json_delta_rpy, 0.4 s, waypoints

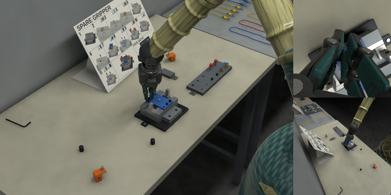R 783 -294 85, 22 -18 -96, -66 -75 0, 8. Base. Camera -110 747 1164, 51 -59 -63, -75 -66 0

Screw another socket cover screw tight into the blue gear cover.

{"arm": {"position": {"x": -13.2, "y": -6.2, "z": 0.0}, "rotation": {"roll": -0.2, "pitch": -0.2, "yaw": -54.7}, "grip": 0.00}}
